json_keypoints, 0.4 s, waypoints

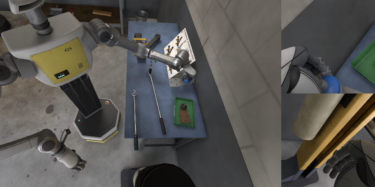R 487 -225 145, 0 0 -100, 99 17 0, 43, tips 14 21 134, 25 81 135, 7 80 136, -11 81 131. L 506 690 176, 0 0 -100, -87 -49 0, 40, tips 14 -22 134, 25 -78 135, 6 -78 135, -12 -47 60. Base. Camera 713 -31 1025, -35 36 -87, 64 77 7
{"right": {"points": [486.8, -224.9, 265.4, 455.7, -230.3, 145.4, 517.8, -219.5, 145.4], "thumb": [13.7, 21.0, 134.1], "index": [25.1, 80.5, 135.0], "middle": [6.5, 80.1, 135.5], "ring": [-11.3, 81.1, 130.9]}, "left": {"points": [506.1, 689.6, 295.8, 480.3, 675.2, 175.7, 532.3, 704.5, 175.9], "thumb": [13.8, -21.7, 134.1], "index": [25.3, -77.7, 135.3], "middle": [6.3, -77.6, 134.7], "ring": [-11.6, -47.0, 60.2]}, "base": [0.0, 0.0, 0.000]}

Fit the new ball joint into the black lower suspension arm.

{"right": {"points": [485.7, -225.5, 265.9, 454.6, -230.7, 145.8, 516.9, -219.9, 145.9], "thumb": [13.5, 20.1, 134.5], "middle": [6.6, 80.0, 135.5], "ring": [-11.3, 81.0, 131.0]}, "left": {"points": [362.1, 623.4, 304.4, 339.4, 619.7, 184.5, 384.4, 626.2, 184.3], "thumb": [14.8, -57.7, 122.1], "index": [23.8, -58.8, 130.3], "middle": [6.1, -62.5, 130.3]}, "base": [0.0, 0.0, -0.001]}
